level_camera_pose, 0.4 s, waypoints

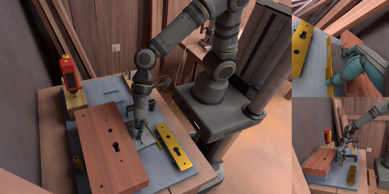R 17 486 363, -1 100 1, -14 1 -99, 47, tips 13 -2 105, 13 78 107, 5 38 53. Base. Camera 1420, 5 69 72, 100 -7 0
R504621341499600501486501401047t500500500i500500500m500500500 B500500500

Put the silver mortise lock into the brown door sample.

R502621339500600500480500402032t503540496i502465498
